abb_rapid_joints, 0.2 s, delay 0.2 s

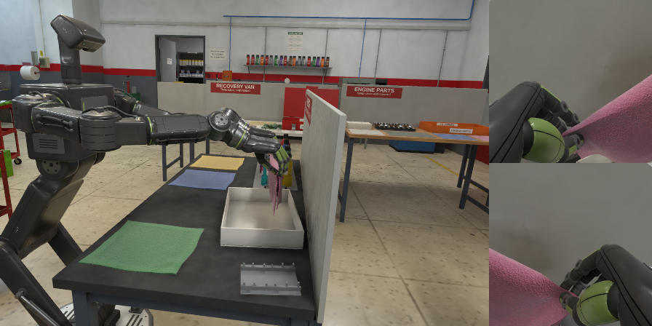R joints 88 30 -87 68 -133 39 -127, 744 -144 213, 40 14 -91, 91 9 42, 0, tips 17 44 122, 22 59 125, 4 59 124, -12 54 121, -27 56 109. L joints 71 14 -61 70 16 -64 60, 725 63 200, 43 -5 -90, -90 -9 -42, 0, tips 17 -38 124, 23 -53 126, 2 -49 125, -12 -46 122, -28 -86 110. Torso joints 438. Base. Camera 755 -1086 481, -11 96 -25, 99 12 4
T_ROB_R: MoveAbsJ [87.7,29.6,-87.5,67.6,-132.8,38.7,-127.1], vmax, fine, tool0;
T_ROB_R: g_MoveTo 0.0;
T_ROB_R: Set_thumb [17.2,44.3,121.7];
T_ROB_R: Set_index [21.6,58.9,125.4];
T_ROB_R: Set_middle [4.2,59.4,124.2];
T_ROB_R: Set_ring [-12.2,53.9,121.2];
T_ROB_R: Set_little [-27.3,55.8,109.4];
T_ROB_L: MoveAbsJ [71.4,14.1,-61.4,70.3,15.8,-63.9,60.2], vmax, fine, tool0;
T_ROB_L: g_MoveTo 0.0;
T_ROB_L: Set_thumb [17.2,-38.3,123.9];
T_ROB_L: Set_index [23.2,-53.2,126.1];
T_ROB_L: Set_middle [2.0,-48.6,125.5];
T_ROB_L: Set_ring [-12.2,-46.5,121.9];
T_ROB_L: Set_little [-27.9,-85.9,109.6];
Set_torso [438.0];
Set_base [0.0,0.0,0.0];

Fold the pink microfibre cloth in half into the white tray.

T_ROB_R: MoveAbsJ [85.5,25.6,-87.9,59.2,-132.2,33.6,-129.4], vmax, fine, tool0;
T_ROB_R: Set_thumb [18.9,65.3,110.5];
T_ROB_R: Set_index [20.5,42.9,118.8];
T_ROB_R: Set_middle [4.5,52.5,121.2];
T_ROB_R: Set_ring [-12.2,53.8,121.3];
T_ROB_L: MoveAbsJ [70.4,12.5,-62.0,64.7,13.8,-58.7,60.8], vmax, fine, tool0;
T_ROB_L: Set_thumb [19.3,-68.4,109.2];
T_ROB_L: Set_index [19.1,-34.4,117.4];
T_ROB_L: Set_middle [4.7,-39.5,120.3];
T_ROB_L: Set_ring [-12.2,-46.6,122.0];
